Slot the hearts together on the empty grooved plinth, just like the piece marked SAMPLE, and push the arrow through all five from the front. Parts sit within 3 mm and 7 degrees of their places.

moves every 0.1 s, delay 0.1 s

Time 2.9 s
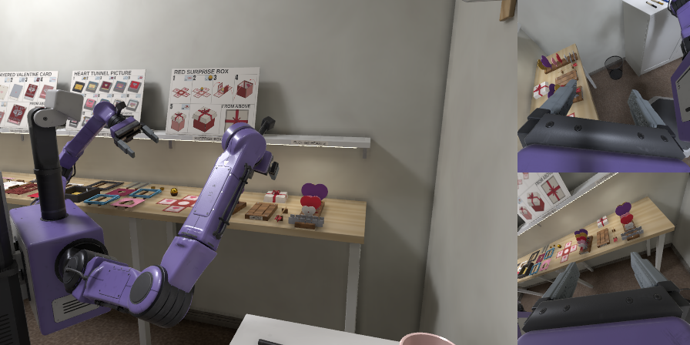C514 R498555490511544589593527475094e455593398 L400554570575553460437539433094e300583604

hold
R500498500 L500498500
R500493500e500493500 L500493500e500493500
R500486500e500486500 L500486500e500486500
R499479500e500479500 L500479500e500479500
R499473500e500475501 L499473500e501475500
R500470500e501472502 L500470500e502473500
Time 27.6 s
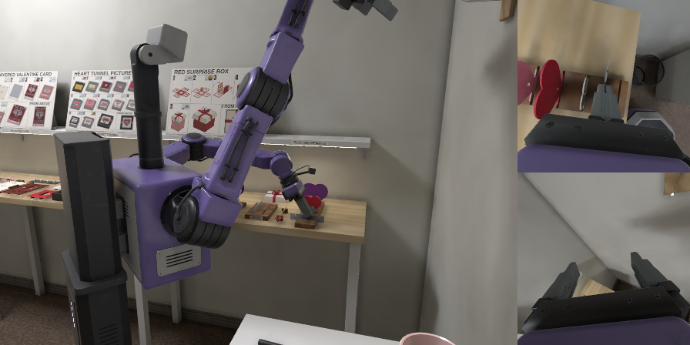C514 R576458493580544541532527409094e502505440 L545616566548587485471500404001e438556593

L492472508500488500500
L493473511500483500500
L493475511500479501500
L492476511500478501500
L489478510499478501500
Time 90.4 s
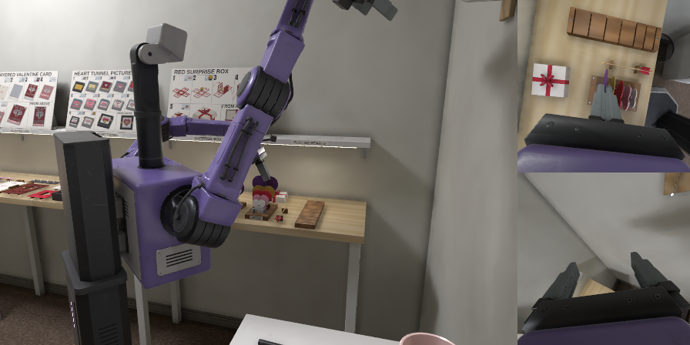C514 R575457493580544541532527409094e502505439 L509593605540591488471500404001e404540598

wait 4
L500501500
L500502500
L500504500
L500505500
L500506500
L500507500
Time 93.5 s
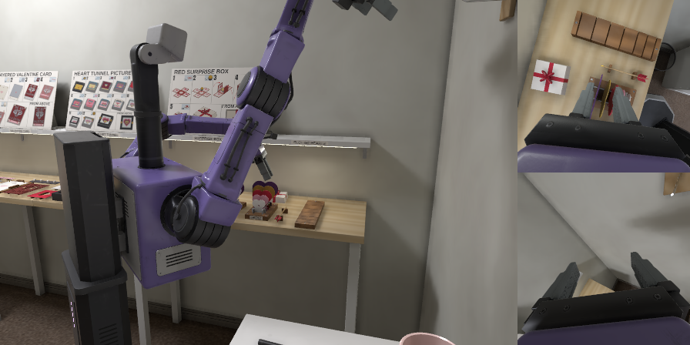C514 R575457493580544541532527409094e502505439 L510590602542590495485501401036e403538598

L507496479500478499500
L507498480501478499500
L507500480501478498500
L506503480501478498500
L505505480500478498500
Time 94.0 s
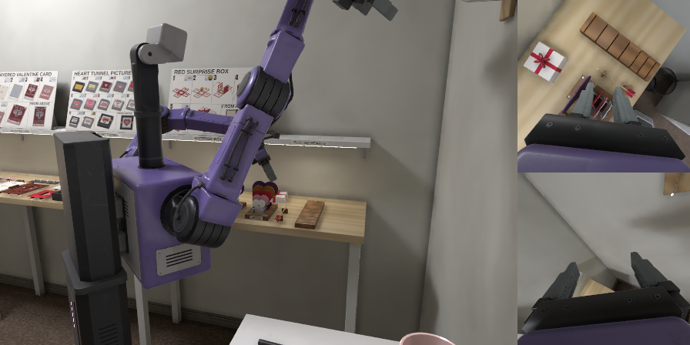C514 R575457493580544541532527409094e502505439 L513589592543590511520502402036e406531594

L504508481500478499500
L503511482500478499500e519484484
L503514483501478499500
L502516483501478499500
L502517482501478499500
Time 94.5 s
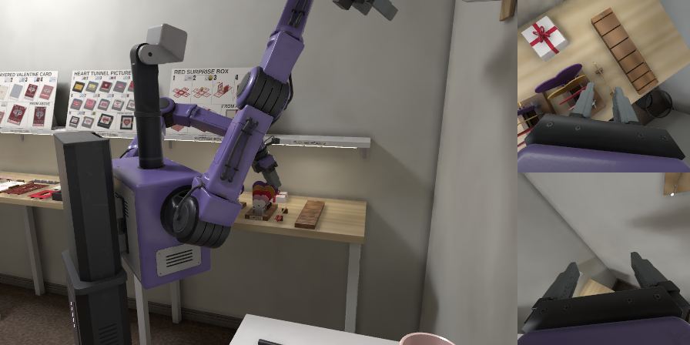C514 R575457493580544541532527409094e502505439 L515593584538589526553502415036e413524587

L502517482501478499500
L502516482501478498500
L502516483500477498500
L502516482500478498500
L502517482500478499500
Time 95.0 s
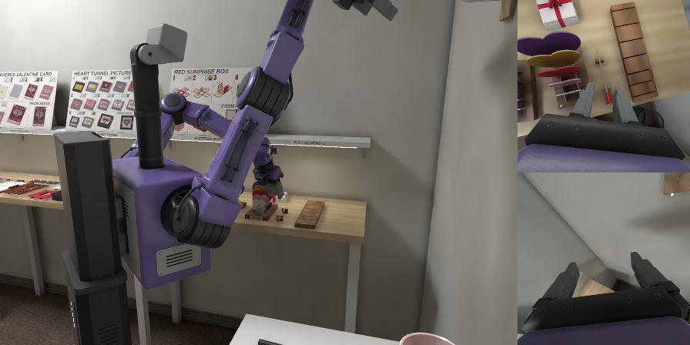C514 R575457493580544541532527409094e502505439 L516601576529587539579501439036e425521579

L501518482501478499500
L502518483501478499500
L501519487501482499500
L502519492500488499500
L501515497500494500500
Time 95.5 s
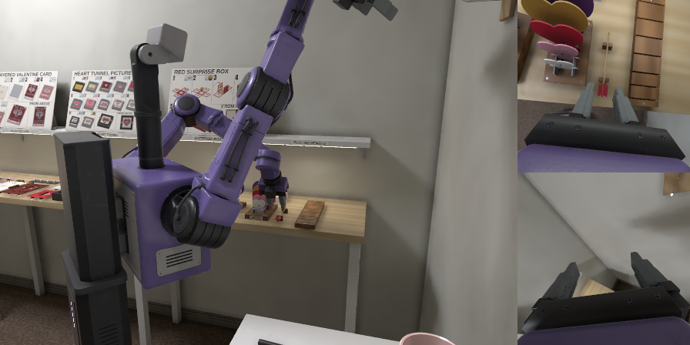C514 R576458493580544541532527409094e502505439 L517609569517587547594501466036e439522571

L500510500
L500505501500499500500
L500503501
hold
L500501501
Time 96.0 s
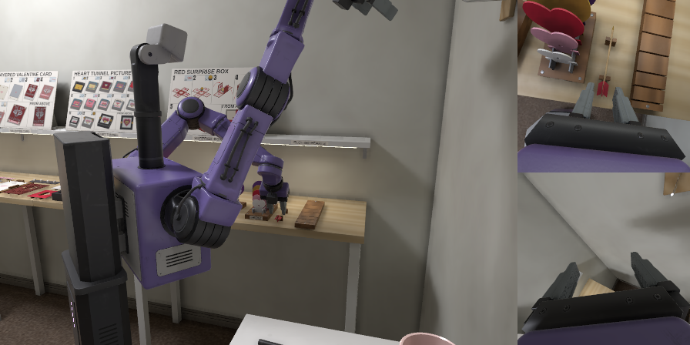C514 R575457493580544541532527409094e502505439 L517613568514587548596500472036e442524570

hold
hold
hold
L500506501
L500512502500501500500
L500516503
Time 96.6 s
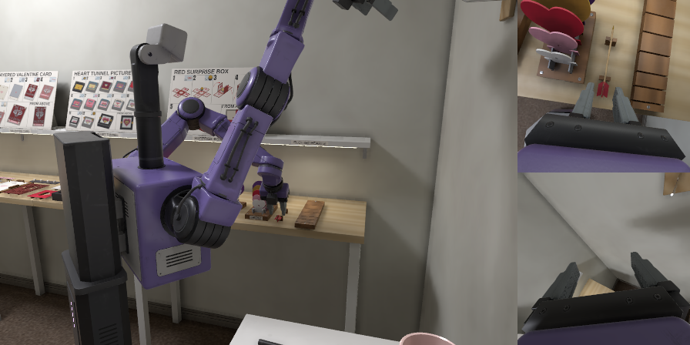C514 R575457493580544541532527409094e502505439 L517615569514587548596500472036e442524570

L501515503
L501513503
L501510502
L500506502
L500502501
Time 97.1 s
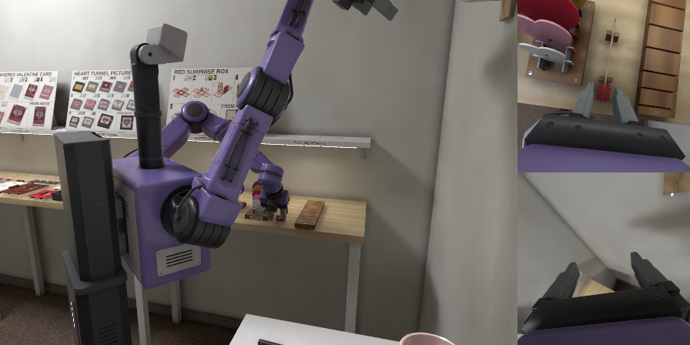C514 R576457493580544541532527409094e502505439 L518621570514587548596500471036e445528571

hold
hold
L500500500500500500482
hold
hold
hold
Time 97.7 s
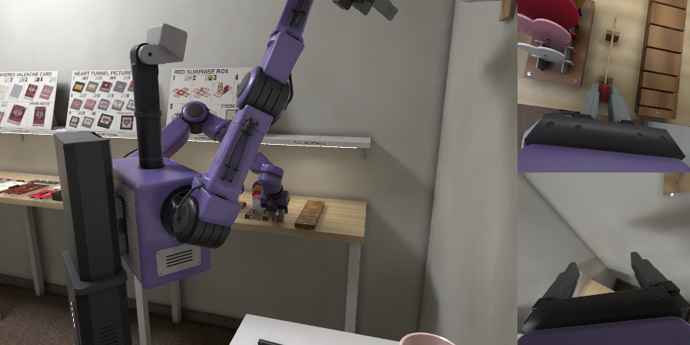C514 R575457493580544541532527409094e502505439 L518621570514587548596500471021e445528572

hold
L500500500500500500495
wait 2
L500493499
L499487497
L497482494
L494483488
L488490478e495488491
L482497469e497488489
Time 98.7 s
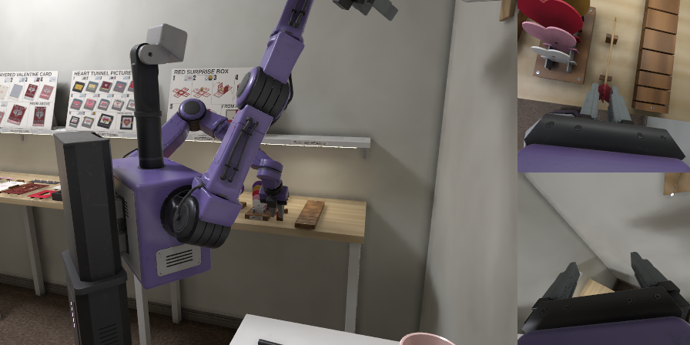C514 R575457493580544541532527409094e502505439 L517616568515587548596500471021e443525571

L475501460500500500500e498489487
L470500457e497489487
L463498461501499500500
L459496469
L459496483
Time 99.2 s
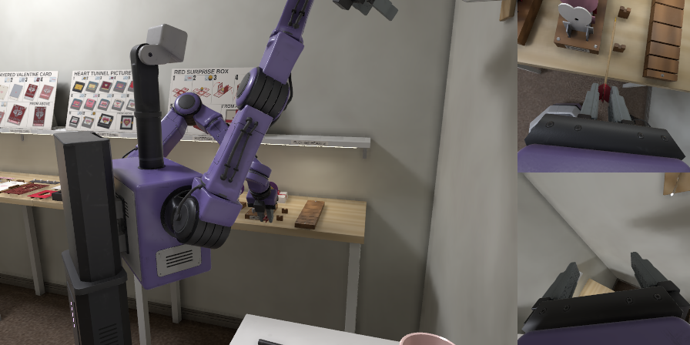C514 R576458493580544541532527409094e502506440 L505615551515586549596500471021e441519565

L462497495499500500500
L470500504498500501500
L480501508
L490502508
L497501506
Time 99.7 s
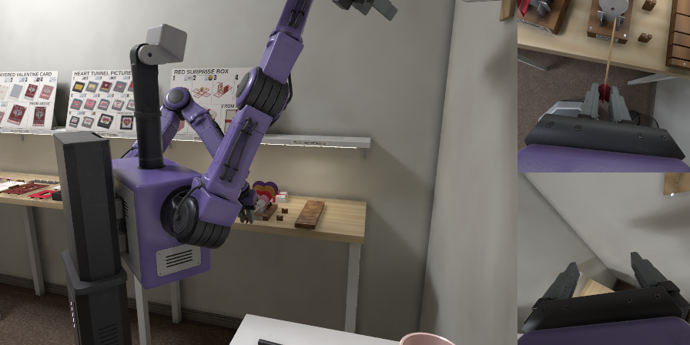C514 R575457493580544541532527409094e502506440 L489614548515587548596499471021e433516568

L500500503
L501499502
L501499502
hold
hold
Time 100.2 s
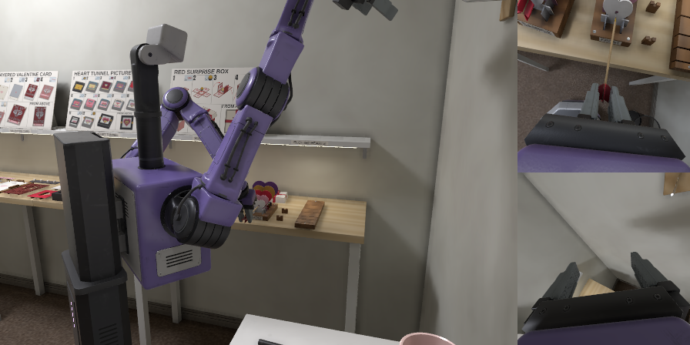C514 R575457493580544541532527409094e502506440 L489614550514587548596500471021e431516569

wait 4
L500500501
L500500502
L500500504
L501500506
L502500509
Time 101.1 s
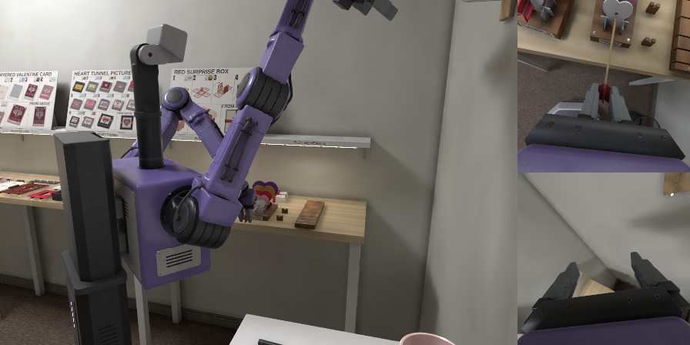C514 R575457493580544541532527409094e502506440 L489614551514587548596500471021e431516570

L504500512
L504500514
L504500514
L504500514
L504500514
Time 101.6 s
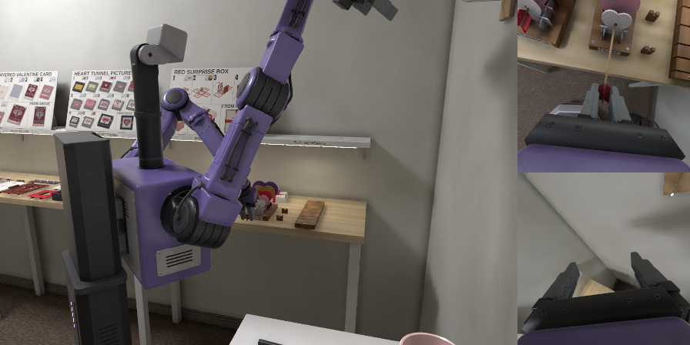C514 R575457493580544541532527409094e502506440 L490614556514587548596500471021e429517572

L504500514
L504500514
L505499514
L504500514
L504500514
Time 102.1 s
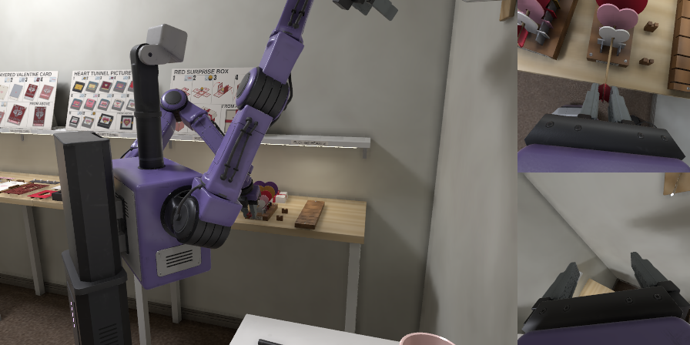C514 R575457493580544541532527409094e502506440 L492614563514587548596500471021e428518574

L504500514
L504499514
L504500514
L504500514
L504500514
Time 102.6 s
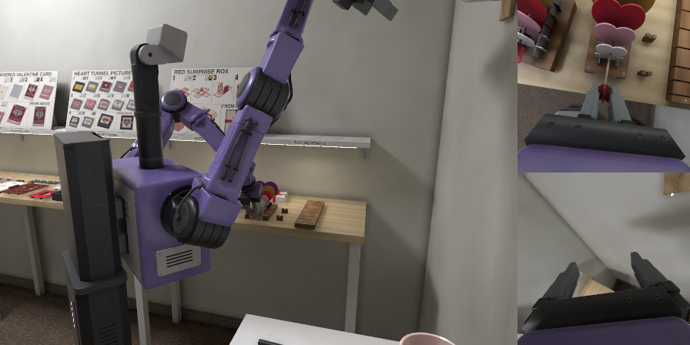C514 R575457493580544541532527409094e502506440 L494614569514587548596500471021e426519577

L504500514
L504500514
L504500514e498500501
L504499513
L504499512
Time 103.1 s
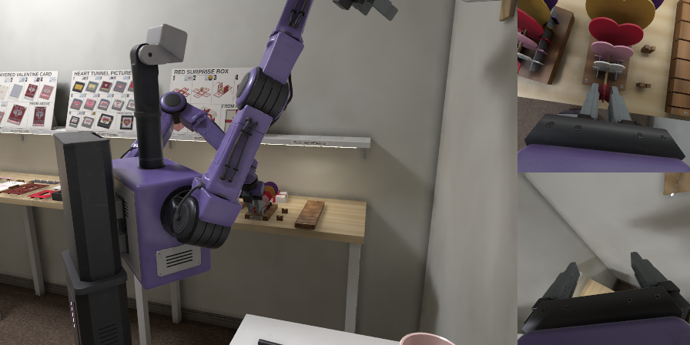C514 R575457493580544541532527409094e502506440 L496614576514587548596500471021e425520578

L503500510
L502500507
L502500505
hold
hold
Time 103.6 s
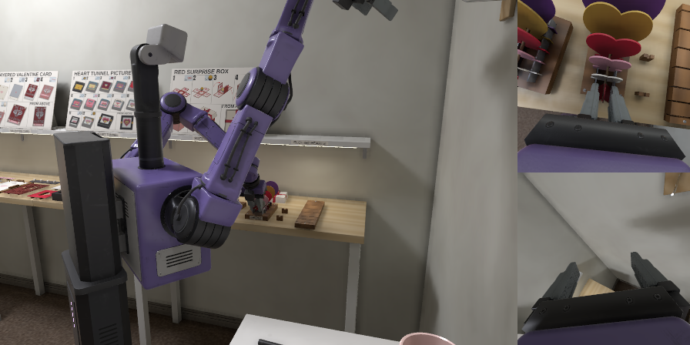C514 R575457493580544541532527409094e502506440 L498614580514587548596500471021e424520579

hold
L500500500500500500511
hold
hold
hold
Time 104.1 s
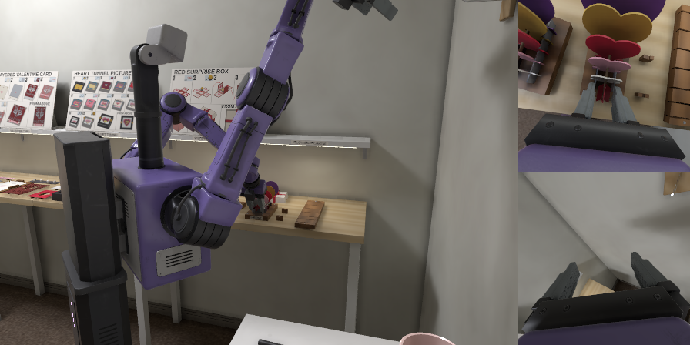C514 R575457493580544541532527409094e502506440 L498614580514587548596500471032e424520579

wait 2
L498495494
L496489487
L494479480
L493471477500500500540
L493466475500500500540
L493466477500500500540
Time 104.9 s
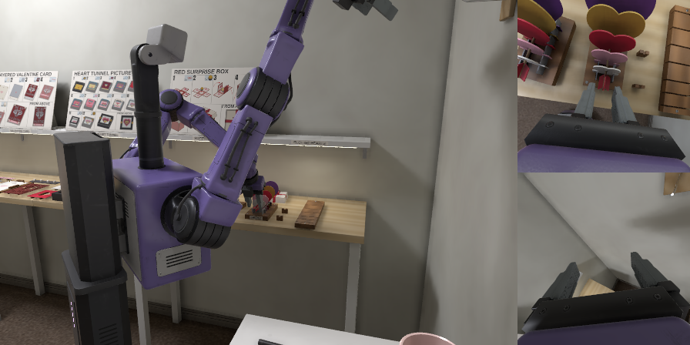C514 R576457493580544541532527409094e502506440 L496608574515587548596500471044e422517577

L494471481500500500522
L495478486
L498486492
L499493497
hold
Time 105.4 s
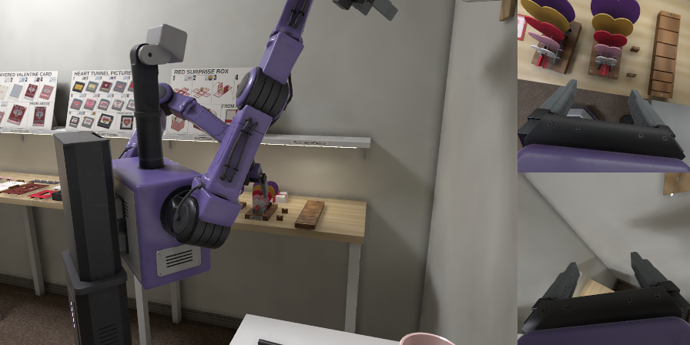C514 R575457493580544541532527409094e502506440 L493596566515587548596499471094e417512573

L500498500
hold
hold
hold
hold
hold
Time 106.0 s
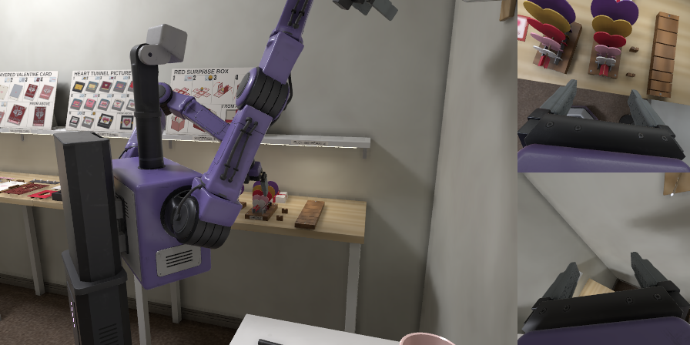C514 R575457493580544541532527409094e502506440 L494594566515587548596500471094e416512573

L501499506500505500500
L502497513500511500500
L503496519500517500500
L503496522500520500500
L503496522500522500500
L503496523500522500500
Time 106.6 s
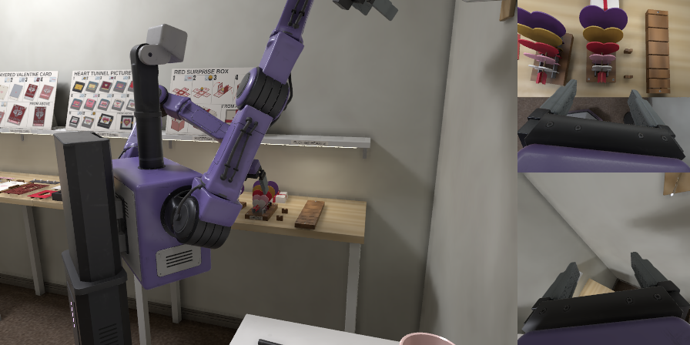C514 R575457493580544541532527409094e502506440 L495593572523587544589500454094e410514578

L503496522500522500500
L503496523501521500500
L503496522501521499500
L503495522500521499500
L502495522500521500500
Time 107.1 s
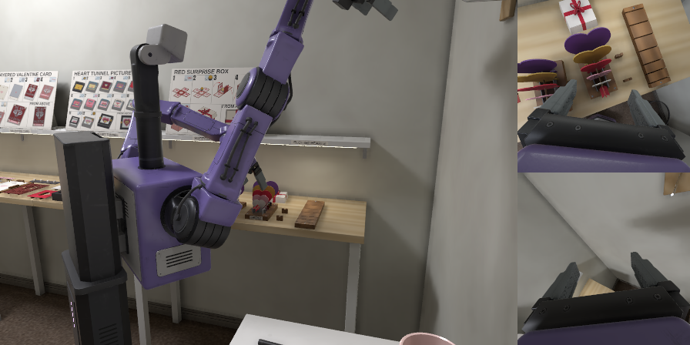C514 R575457493580544541532527409094e502506440 L496592582537587534568500426094e398522586

L502495522500522500500
L502496522501522500500
L503496522500522500500
L502496522500521500500
L502496521500521500460
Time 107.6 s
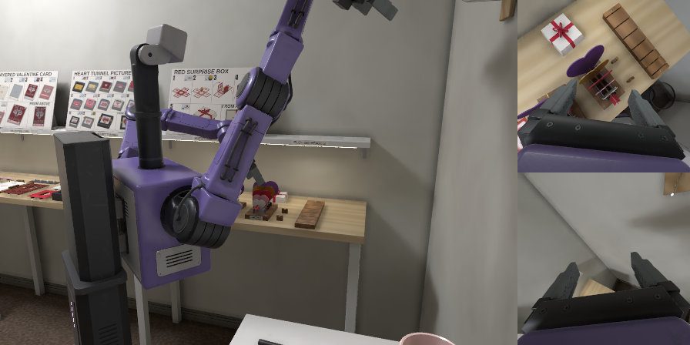C514 R575457493580544541532527409094e502506440 L497590592546587519538500408094e389531592

L501496521501521500460
L502495521501522500460
L501495521500522500460
L501496522500522500471
L501496522500521500500
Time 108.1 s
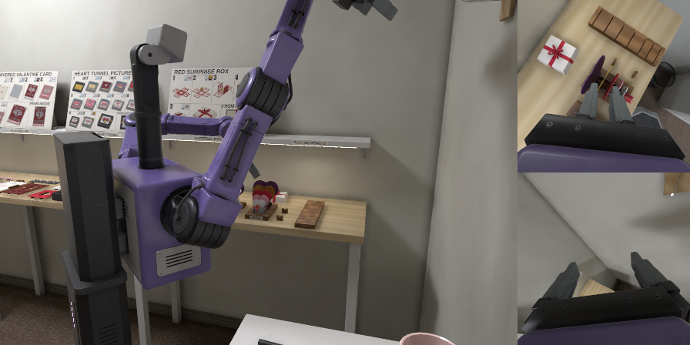C514 R575457493580544541532527409094e502506440 L498588602550587502505500400014e387538596

L502497521500521500500
L503501517500518500500
L505506512500514500500
L505507506501508500500
L504506502
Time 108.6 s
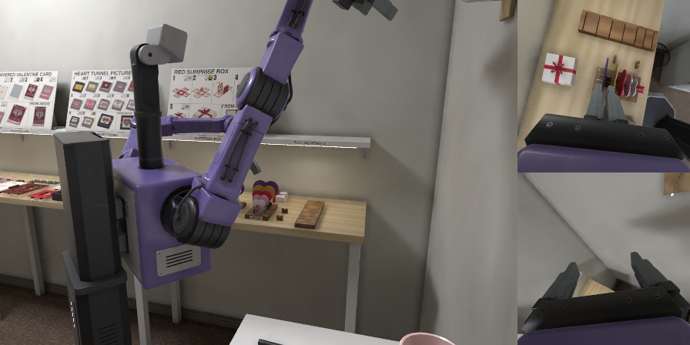C514 R575457493580544541532527409094e502506440 L499587611548587487475499403010e391541598

hold
L501502499500500499500
hold
L501502500
hold
